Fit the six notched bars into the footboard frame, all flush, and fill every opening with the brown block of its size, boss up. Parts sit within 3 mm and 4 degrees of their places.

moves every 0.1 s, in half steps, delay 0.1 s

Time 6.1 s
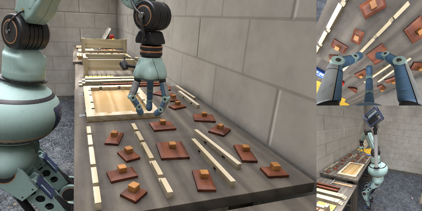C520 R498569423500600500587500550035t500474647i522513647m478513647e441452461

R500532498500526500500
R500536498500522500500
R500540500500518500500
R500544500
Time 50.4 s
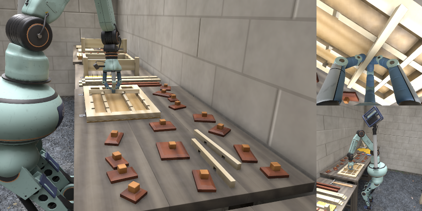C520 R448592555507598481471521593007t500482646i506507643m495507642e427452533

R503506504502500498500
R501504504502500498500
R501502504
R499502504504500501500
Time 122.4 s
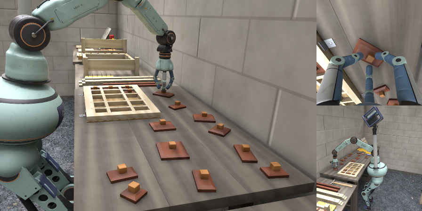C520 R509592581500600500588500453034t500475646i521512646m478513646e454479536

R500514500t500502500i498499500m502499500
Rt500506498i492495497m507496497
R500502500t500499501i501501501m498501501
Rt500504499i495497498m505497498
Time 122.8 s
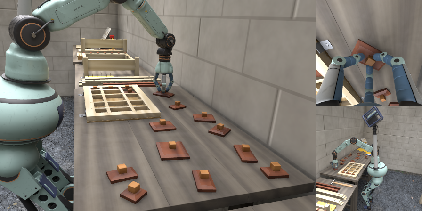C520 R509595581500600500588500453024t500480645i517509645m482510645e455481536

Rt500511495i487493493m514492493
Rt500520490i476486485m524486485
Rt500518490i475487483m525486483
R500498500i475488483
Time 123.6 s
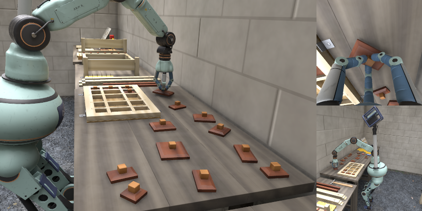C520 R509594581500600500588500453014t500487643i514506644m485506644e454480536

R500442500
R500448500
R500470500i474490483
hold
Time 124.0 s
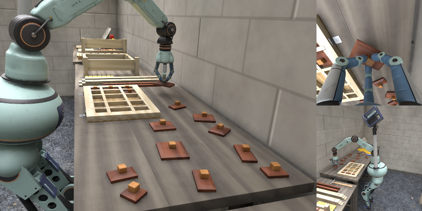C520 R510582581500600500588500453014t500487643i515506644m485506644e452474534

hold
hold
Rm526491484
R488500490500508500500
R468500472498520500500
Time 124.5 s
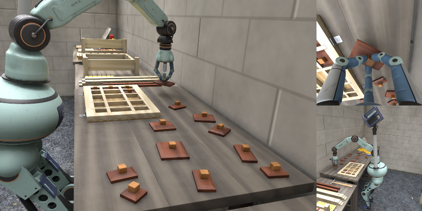C520 R510581581500600500588500453014t500487643i514506644m485506644e451473534

R452498454494528503500
R447498447494532503500
R443500446494534501500
R443500446492534502500
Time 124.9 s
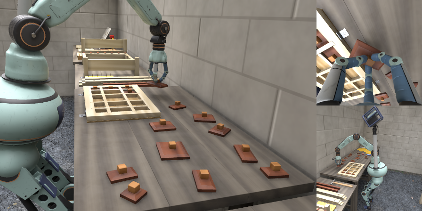C520 R499581571499600497576499435014t500487643i514506644m485507644e447466530

R443500446492536502500
R443500446492536502500t500513493i473491483m527491483
R443498446492534502500
R443500446492534502500
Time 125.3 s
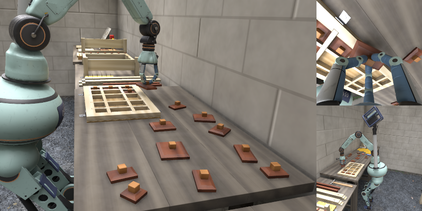C520 R487581559497600492556495417014t500487643i514506644m485507644e442457525

R445504448492534500500
R450512453494532499500
R462522465494526499500
R480528481496516501500
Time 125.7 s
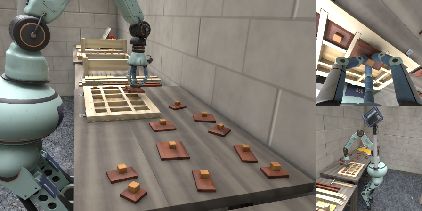C520 R475583547495599489534491407014t500487643i514506644m485507644e437452521

R493524493
R498512498498502500500t500512494i472491482m527491483
hold
hold
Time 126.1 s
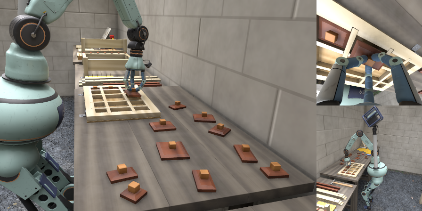C520 R474587546494599487529489405014t500487643i514506644m485507644e439453522

hold
Rm528492482
hold
hold
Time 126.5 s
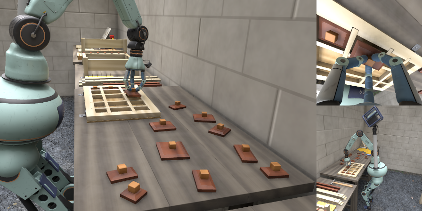C520 R474587546494599487529489405014t500488643i514507644m485507644e439453522

R503502504502500500500
R505504505504498501500
R503508504t500510494i471491481m528491482
R500510502
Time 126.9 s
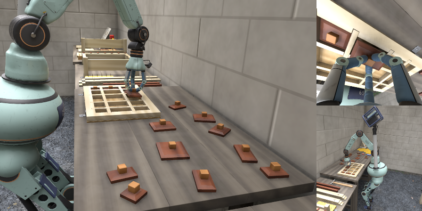C520 R474587546494599488530491405014t500488643i514507644m485507644e439454522

R503510506
R506506509
R503508506505500495500
R498512500509500492500m528492483
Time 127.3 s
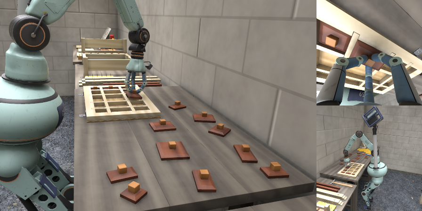C520 R475589547494599489530491405014t500487643i514507644m485507644e440455523

R498516498512500489500t500509495
R497518496512500489500i471490480m530491481
R497516496509500492500
R500514498
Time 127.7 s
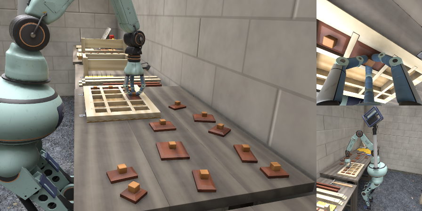C520 R474593547501600497530497405014t500488643i514507644m485508644e440454522

hold
R500504500m530492481
hold
hold
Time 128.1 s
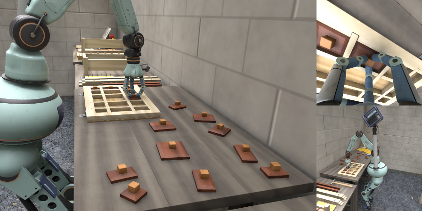C520 R474594547502600498530497405014t500488643i514507644m485508644e441455522

Rt500508496
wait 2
Rt500504498i484494492m516494492
Rt500500499i499500500m501500500
Rt500498500i501501500m499501500
Rm499501500
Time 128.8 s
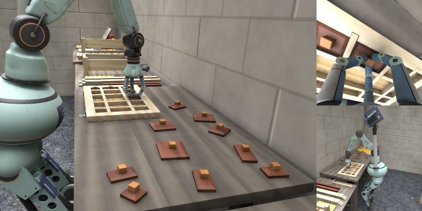C520 R474594547502600498530497405017t500486643i516507645m483507644e441455522

R500492500
R500480500t500498500i502502500m498502500
R500466500t500492502i505505501m495505501
R500454498t500491503i507505502m494506502
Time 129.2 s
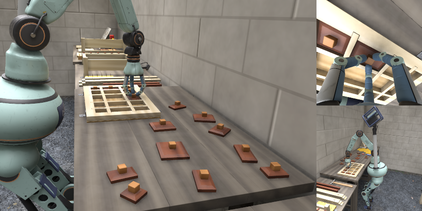C520 R474592547502600498530497405020t500485643i517508645m482508645e440454521

R500460498t500492503i505504502m496503502
R500480500t500495501
hold
hold
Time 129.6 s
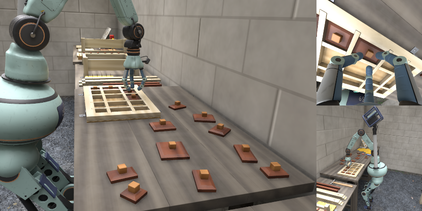C520 R474585547502600498530497405037t500474646i523513647m476513647e435449518

hold
B500499500
B500496500
B500492500
B500487500
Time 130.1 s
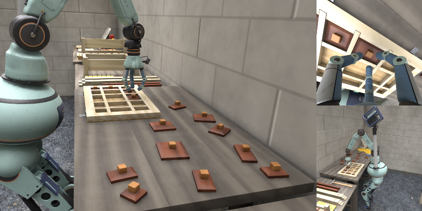C520 R474585546502600498530497405037t500474646i523513647m476513647e436449517

B500483500
B500480500
B500476500
B500472500
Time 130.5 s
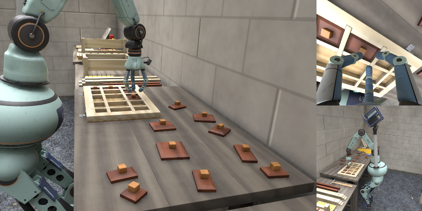C520 R476585540502600498530497405037t500474646i523513647m476513647e438449511

B500470500
B500467501
B500465501
B500464500
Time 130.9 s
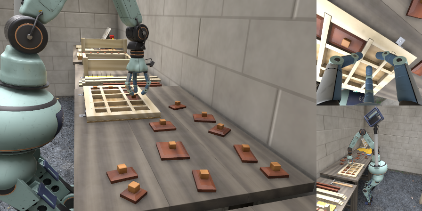C520 R480585529502600498530497405037t500474646i523513647m476513647e442449499

B501463500
B501462500
B500462500
B500462500
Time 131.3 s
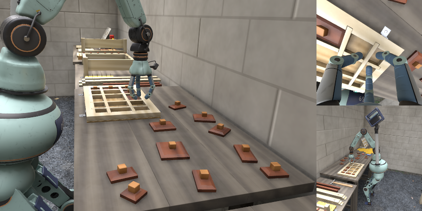C520 R485585512502600498530497405037t500474646i523513647m476513647e447449483

B500463501
B500464501
B500467500
B500469500
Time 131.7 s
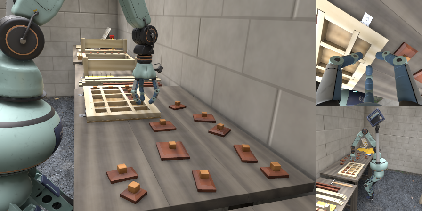C520 R490585497502600498530497405037t500474646i523513647m476513647e451449468

B500472500
B500475500
B500478500
B500481500
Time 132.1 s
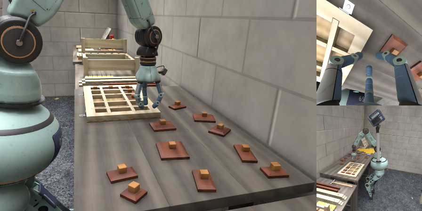C520 R493585486502600498530497405037t500474646i523513647m476513647e455449456

B500486500
B500490500
B500495500
hold
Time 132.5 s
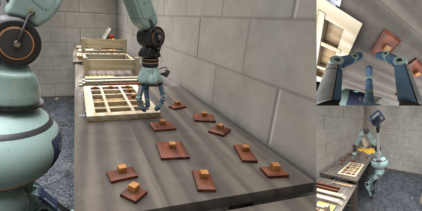C520 R496585479502600498530497405037t500474646i523513647m476513647e457449450

hold
hold
hold
hold
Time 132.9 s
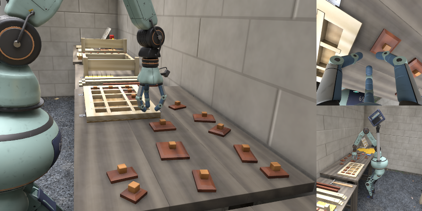C520 R496585479502600498530497405037t500474646i523513647m476513647e457449450

R510500478500490500500i498499499m502499499
R519500453500480500500t500504499i493496498m507496498
R528500433500474500500t500501500i497498499m503499499
R531500420500468502500t500505499i494496498m506497498
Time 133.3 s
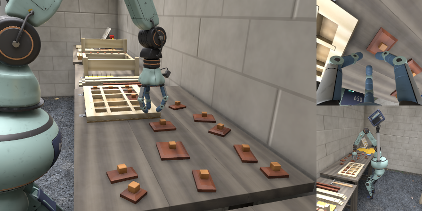C520 R498585474502600498537497407033t500474646i521512646m479512646e458449447

R532500416498464502500t500499501i503502501m497502501
R534500416498464500500
R534500416500464500500
R536498413500464500500
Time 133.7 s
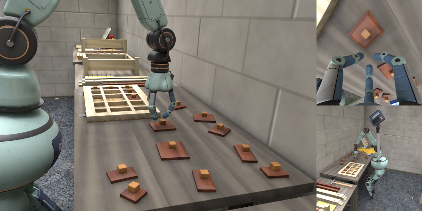C520 R504585458501600498556498417029t500476646i519511645m481511645e461449439

R536500413498462500500
R534500416498462500500
R535500418498464500500
R534500416498464500500
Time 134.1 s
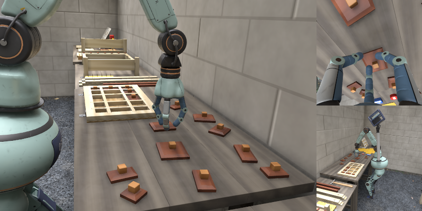C520 R513585438501600499579498438034t500475647i521513646m478513646e465449431

R534500416500464500500
R534500414500464500500
R534500416498464502500
R534500416498464502500
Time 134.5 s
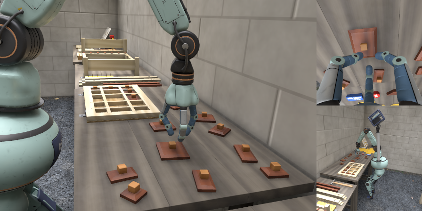C520 R521585419501600500592499462034t500475647i522513646m478513646e469452422

R534500416500464500500
R533500418500464500500
R531500420498466500500
R529500429498470500500
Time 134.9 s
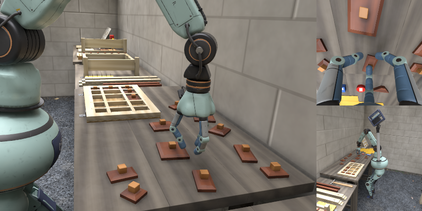C520 R529585401500600500599500488034t500475647i522513646m478513646e473456413

R522502447500478500500
R515504464500486500500
R507504482498492500500
hold
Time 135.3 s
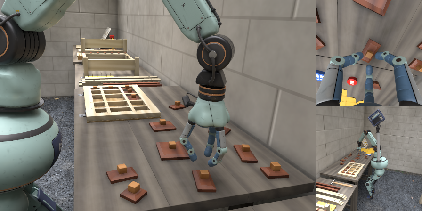C520 R534585389500600501600500505034t500475647i522513646m478513646e476460407

hold
hold
hold
R500520500
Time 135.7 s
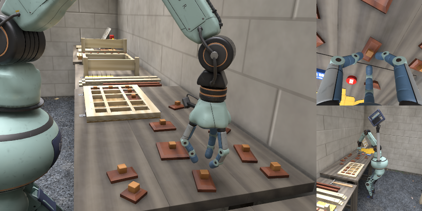C520 R534585388500600500600500507034t500475647i522513646m478513646e477460407

R500540500502500500500
R500544500
R500534500
R500522500t500505498i494496498m506497498
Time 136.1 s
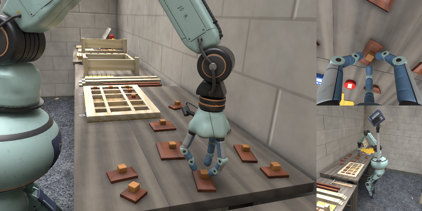C520 R534591388500600500600500507034t500475647i522513646m478513646e480464406

R500514500t500503500i498499500m503499500
Rt500506498i492495497m508496497
R500502500t500498501i501501501m499501501
Rt500504499i494496498m506496498
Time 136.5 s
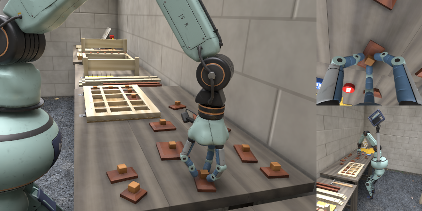C520 R535595388500600500600500507026t500479646i518510645m482511645e481466406

Rt500511496i486492493m514492493
Rt500520490i476486485m524486485
Rt500518490i474487483m525487483
R500498500i475488483
